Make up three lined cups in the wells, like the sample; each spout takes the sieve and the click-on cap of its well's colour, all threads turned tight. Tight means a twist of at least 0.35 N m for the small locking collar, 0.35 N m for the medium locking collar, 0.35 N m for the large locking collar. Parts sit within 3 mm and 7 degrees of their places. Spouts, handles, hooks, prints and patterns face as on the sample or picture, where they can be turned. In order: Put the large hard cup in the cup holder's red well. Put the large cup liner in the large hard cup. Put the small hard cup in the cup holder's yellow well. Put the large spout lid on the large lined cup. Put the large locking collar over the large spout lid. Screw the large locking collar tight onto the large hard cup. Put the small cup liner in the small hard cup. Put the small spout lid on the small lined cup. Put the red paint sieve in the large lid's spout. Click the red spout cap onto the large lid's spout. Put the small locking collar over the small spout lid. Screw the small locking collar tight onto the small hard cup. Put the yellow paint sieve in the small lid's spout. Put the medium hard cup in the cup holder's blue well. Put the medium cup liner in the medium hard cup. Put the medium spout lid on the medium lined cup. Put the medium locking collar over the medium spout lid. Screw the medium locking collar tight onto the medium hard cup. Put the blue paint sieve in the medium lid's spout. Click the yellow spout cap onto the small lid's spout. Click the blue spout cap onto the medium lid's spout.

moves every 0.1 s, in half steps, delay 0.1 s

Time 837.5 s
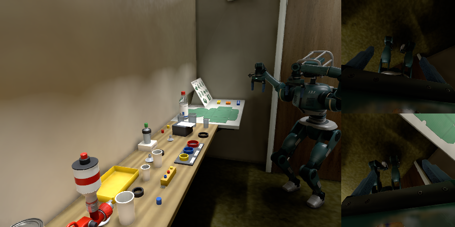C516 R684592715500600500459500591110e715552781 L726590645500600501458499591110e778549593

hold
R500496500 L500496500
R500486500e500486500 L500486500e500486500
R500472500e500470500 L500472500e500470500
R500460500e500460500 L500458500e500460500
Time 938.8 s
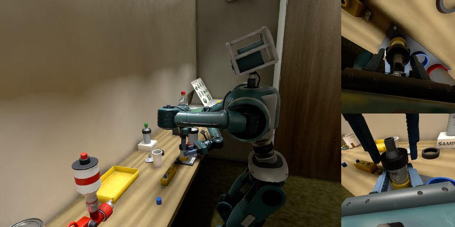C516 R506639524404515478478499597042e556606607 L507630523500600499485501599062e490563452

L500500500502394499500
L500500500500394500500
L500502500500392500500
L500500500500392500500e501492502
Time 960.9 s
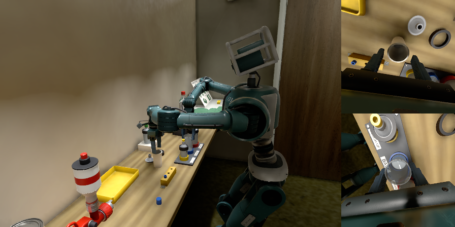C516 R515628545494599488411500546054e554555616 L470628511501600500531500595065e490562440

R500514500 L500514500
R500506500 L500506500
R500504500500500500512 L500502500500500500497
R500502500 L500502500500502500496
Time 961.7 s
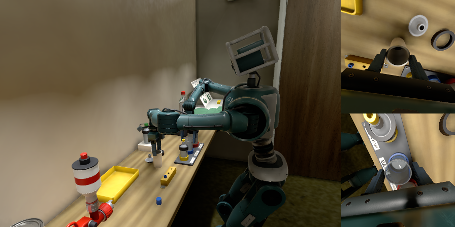C516 R515632545493599488411500546066e553557616 L470631511501600500531500595055e490564440

R500498500 L500500500500500500497
R500490500
R500476500
R499456503499506498500e509472500
R498438510501518497500
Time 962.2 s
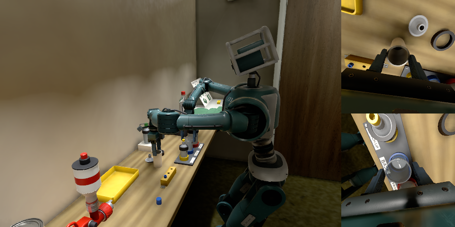C516 R515629545494599488411500546066e554556616 L470631511501600500531500595052e490564440

R494436535502538495500
R489448565502558490500 L500498500
R484466590503570489500 L501490502
R482484602503574489500e546492527 L501480502
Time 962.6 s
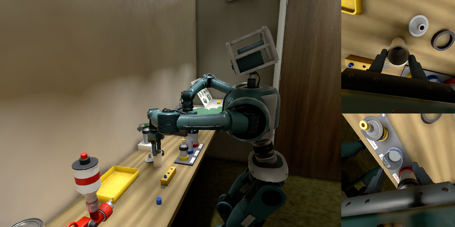C516 R514616553495599490427503568066e560550619 L470631511501600500531500595052e490564440

R480496608504578491500 L504466503
R480506608505578493500 L508450507
R480514608505576493500 L526438518
R482522602505574493500e523508513 L542432532
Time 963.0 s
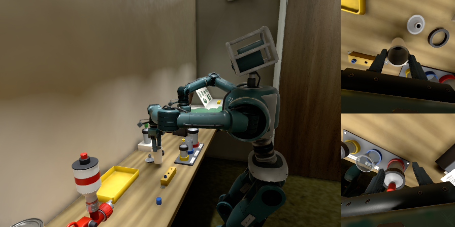C516 R510615576497600495477504597066e570550625 L471624512501600500531500595052e490561440

R483526588506566494500 L559436543
R486524571505554497500 L570440551
R492520549504532498500 L575450555
R495514530503514501500 L578456558e508466553
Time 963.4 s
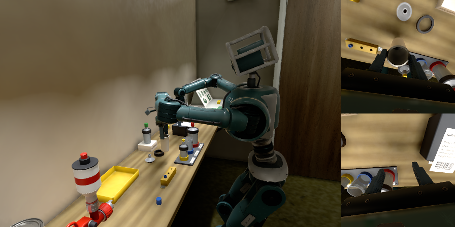C516 R507620595500600499526501597066e573552628 L483610521500600500531500595052e491554447

R498508513 L579462560e511466560
R499502503 L582464561
L582470561
L577478556
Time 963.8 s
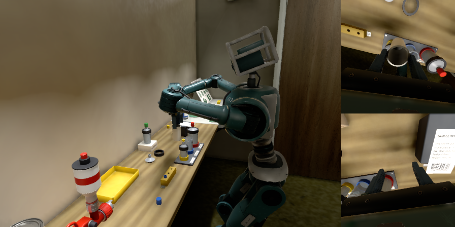C516 R506622599500600500532500595066e574553628 L500601534500600500531500595052e493547460

L561496547
L546516535
L526526518
L508524507
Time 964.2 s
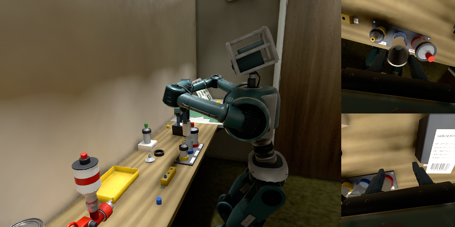C516 R506622599500600500532500595066e574553628 L514600544500600500531500595052e497545472

L500514500
L499506498
hold
hold
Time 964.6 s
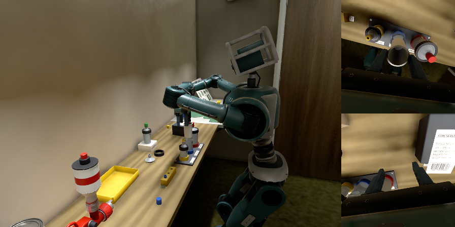C516 R506622599500600500532500595066e574553628 L515603545500600500531500595052e496546473

L498504501
L498512501
L499524503
L501534502
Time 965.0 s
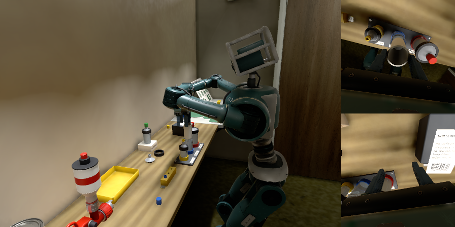C516 R506622599500600500532500595066e574553628 L515605545501600500531500595052e496547473

L500546500
L499554498
L500554500
L500552500
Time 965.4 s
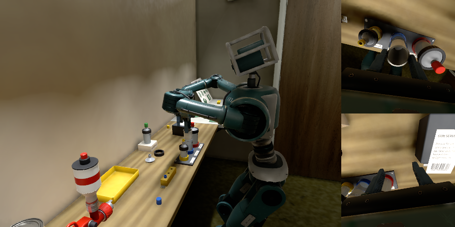C516 R506622599500600500532500595066e574553628 L515615545501600500531500595052e495552473

L500542500e498516505
L500532500e499508503
L500522500
L500514500
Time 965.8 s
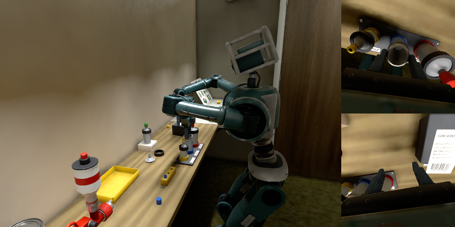C516 R506622599500600500532500595066e574553628 L515624545500600500531500595052e495556474

L500506500
L500504500500500500514
hold
hold
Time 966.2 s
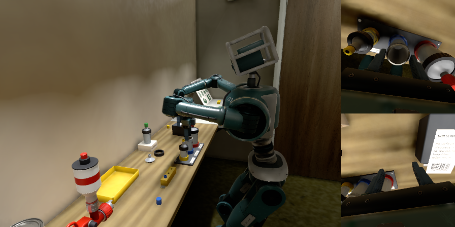C516 R506622599500600500532500595066e574553628 L515625545501600500531500595061e495557475

hold
R499500498 L500498500
R494500492 L500490500
R487500480 L499478498
R475502461 L496462488
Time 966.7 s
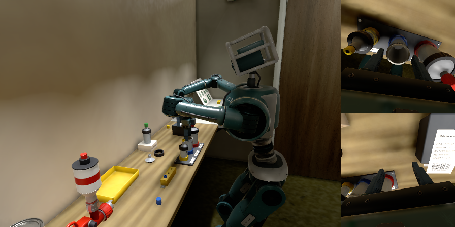C516 R506622599500600500532500595066e573553628 L515625545500600500531500595066e495556474

R462502445501500502464 L494452472
R450502427502500504500e435488460 L488456443
R443502415503500505500e428490450 L481468417
R439502410503500505500e426494442 L478484403
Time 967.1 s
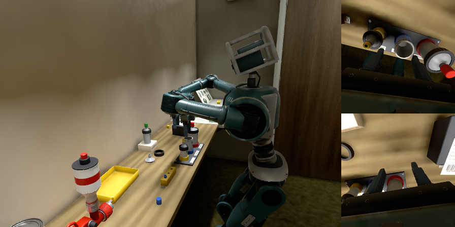C516 R498622587499600501532500595057e563551622 L514616539500600500531500595066e493552467

R439504410501500506500e429500438 L478494399
R440504412501500506500e434504435 L478500399
R441504411501500506500e438506431 L478504399
R439502410501500506500e442506425 L478508399
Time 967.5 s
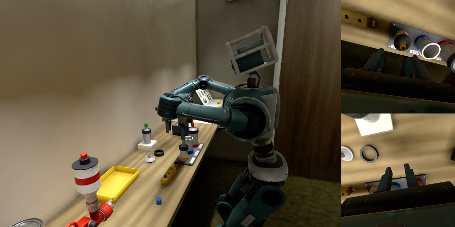C516 R484623568495600503532499595030e547551609 L509613517500600501531499595066e492551444

R439502410501500506500e442512417 L479512400
R439506410e448514410 L479516400
R440508412501500506500 L479522405
R441518414501500506500 L481522417
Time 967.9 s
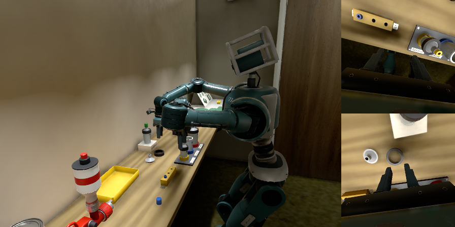C516 R471624548492600504532499595030e534554590 L504616495500600500531499595066e496554421

R445528418501500506500 L485522433
R457542437 L490516456
R469550460502500504500 L495510473
R484544483 L499504489
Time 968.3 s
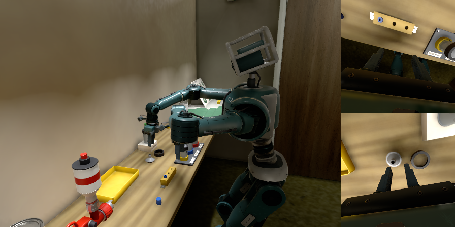C516 R459629531488599504532500595030e527561570 L501620480501600500531499595066e504559406

R495530496
R500514500
hold
hold
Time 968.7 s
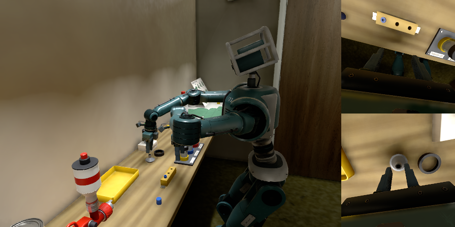C516 R457636529487599505532499595030e526566566 L501621479501600500531500595066e505559404

R498510501
R498522501e499506498
R500532500e499512498
R500534500499500503500e500512500 L500502500
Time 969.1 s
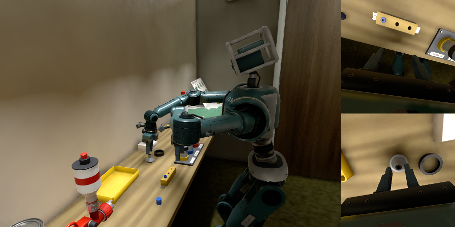C516 R457639529487599505532499595030e526567565 L501621479501600500531500595066e505559404

R500528500e500512500
R498514501500500500500e500508496
R500510500e500508496
hold
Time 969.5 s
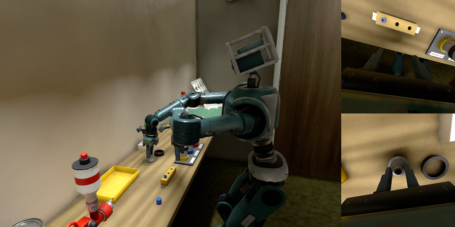C516 R457644529486599505532500595030e526570565 L501621479501600500531500595066e505559404

hold
R500500500500500500477
hold
hold
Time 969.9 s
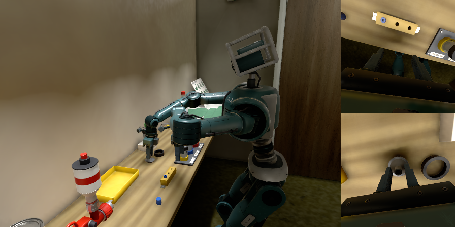C516 R457645529486599505532500595029e526570564 L501621479501600500531500595066e505559404

hold
hold
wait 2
R502492499
R502480499
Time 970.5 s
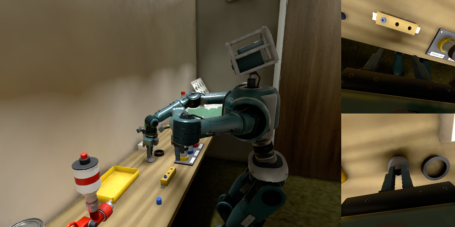C516 R457645529486599505532500595015e526570564 L501621479501600500531500595066e505559404

R505462502
R513446507
R532434513
R554426517
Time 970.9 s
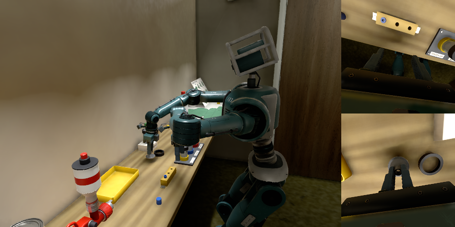C516 R459637529486599505532500595015e527565568 L501621479501600500531500595066e505559404

R573430522e528428574
R587438526
R596448531
R600454531
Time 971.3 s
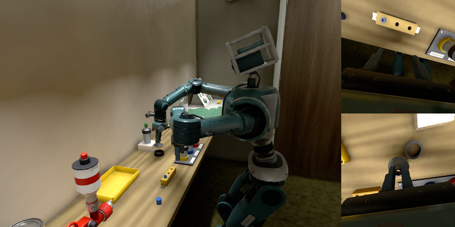C516 R473622534486599505532500595015e532551583 L501621479501600500531500595066e505559404

R603458531
R603462531e553458560
R603464531e557460556
R597472530e555470552
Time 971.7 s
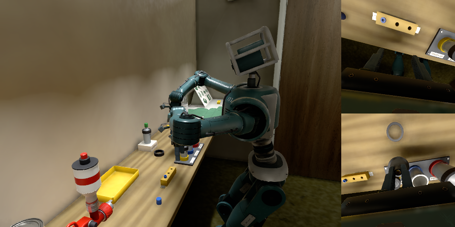C516 R495613540486599504532500595015e543541598 L501621479501600500531500595066e505559404

R584490526e545484542
R566510522
R538524512
R514528504
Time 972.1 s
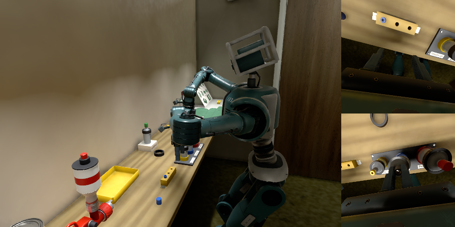C516 R513610545486599504532500595015e553537608 L501621479501600500531500595066e505559404

R503518501
hold
R500500500
hold
R500502500 L498500501
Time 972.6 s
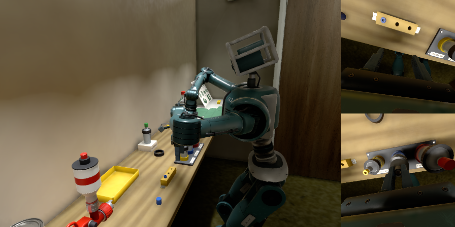C516 R515614546487599504532500595015e553539609 L501621479501600500531500595066e505559404

R500506500 L496502509
R500512500503500501500 L491502521500496500500
R500522500 L479504538500490500500e476488540
R500526500 L467506554500484500511
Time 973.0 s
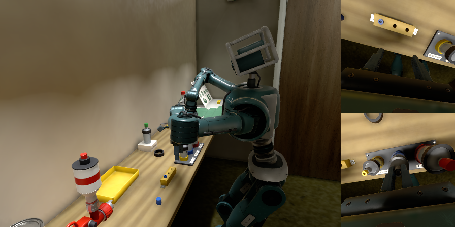C516 R515616546486599506532499595015e552539608 L499621482501600500529500596066e503559407

R501528502 L453508570500478500500
R498526501 L442508578500474500500
R498526501 L431508575501472502500
R498530501500500500500 L423510573501472502500
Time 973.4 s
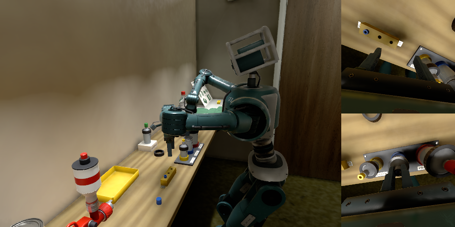C516 R515620546486599506532499595015e551541608 L488623497501600499512500599077e495558421

R499532503 L420510572501472502500
R499538503 L421510574500470500500e483504584
R499538503 L435510582500470500500
L452510593501472502500
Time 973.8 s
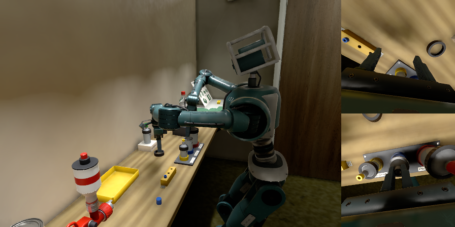C516 R515621546485599506532499595015e550542608 L472625512501600499490501600077e491559439

L475512602501472502500
L492514604503472501500
L503526600502472499500
L506540592500472500500
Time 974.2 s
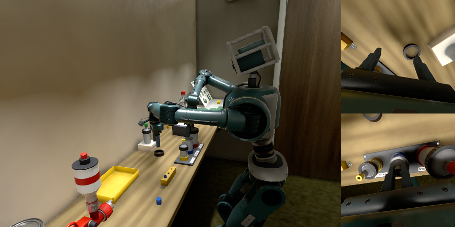C516 R515622546485599506531500595015e550542608 L469628534501600500470500595077e491562461

L504554568501478502500
L503560539501484502500
L499548514500490500500
L497532506
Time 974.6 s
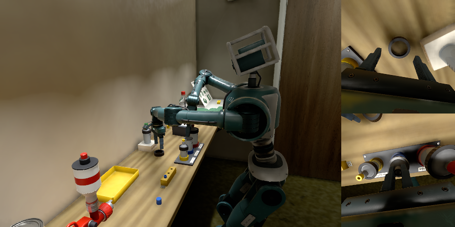C516 R515622546484599506532500595015e550542608 L470639546500600499455501590077e495569477

L496516500
L496506500
hold
hold
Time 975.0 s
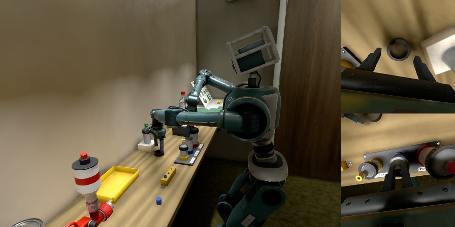C516 R515622546484599506532500595015e550542608 L470641546500600499455501589077e495571478

hold
hold
L496504502
L495504503
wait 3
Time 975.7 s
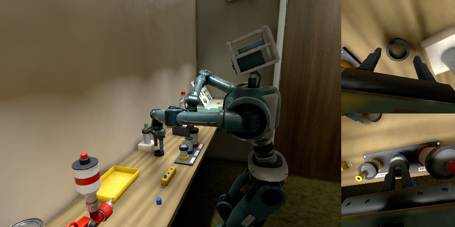C516 R515622546484599506532500595015e550542608 L470641547500600500455500589077e495572478

R499530503 L496506500
R499522503 L496514500
R500512500 L496524500
R500506500 L498532501
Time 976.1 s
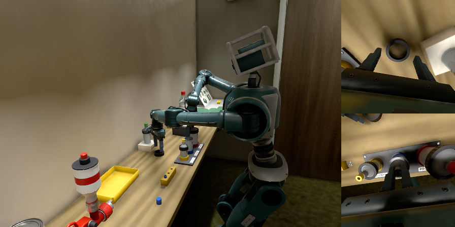C516 R515622546484599506532500595015e550542608 L470643546500600500455501589077e495572478

R500504500501500497511 L498532501
L500524500
L500516500
hold
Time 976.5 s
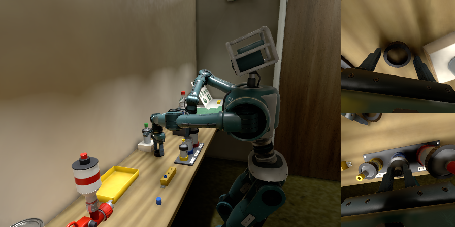C516 R515622546486599506532499595026e550542608 L469649547501600499455501589077e496576479

R500498500 L500504500500500500482
R502490499
R502478499497502499500e510484502
R503460494490506494500
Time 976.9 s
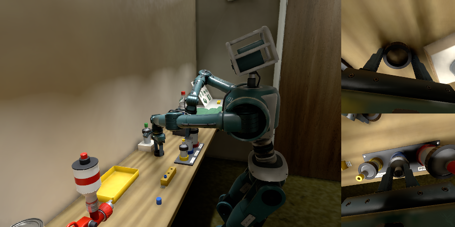C516 R515621546486599506532499595026e550542608 L469650547501600499455501589063e496576480

R507448487480510488500
R511452474466514487500 L500502500500498500496
R519466463457516491540 L500500500
R524490460451514501540 L500494500500500500500
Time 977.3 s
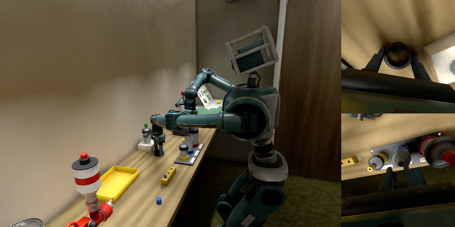C516 R516611543492599492539511592026e555541612 L469650547500600500454501589063e496576480

R527514465451510510540 L500482500500498500500
R528532476453508518534e560558557 L500466500502484499500
R528544485457504525500e570562555 L500454500501466497500
R528548492466498530500 L503442501500444496500
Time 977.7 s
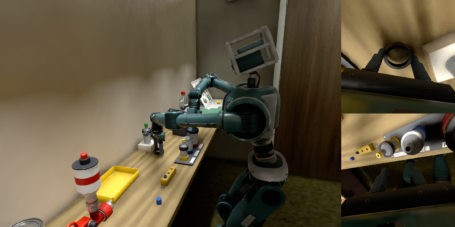C516 R522613535484589458544544578055e566551624 L469646547501600500450500586063e495574479

R525548500472496533500 L505432502500426496500
R523548506479492536500 L507426501501414493500e497454490
R523546508485488540500 L511426499501408493500
R520544512491486543500 L517426498498408492500
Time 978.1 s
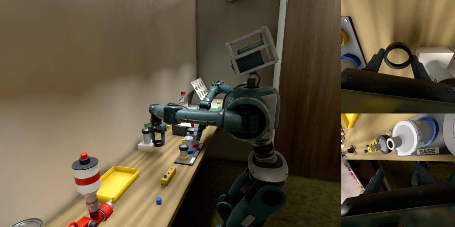C516 R527624535466572439528569567071e581566632 L470631547504600502414503550063e494566477

R519542515498484547500 L525426500497408490500
R517540516504482550500 L536430499495408491500
R514536518510482553500 L546438496494406489500
R507526517519484553500 L557450497494406489500
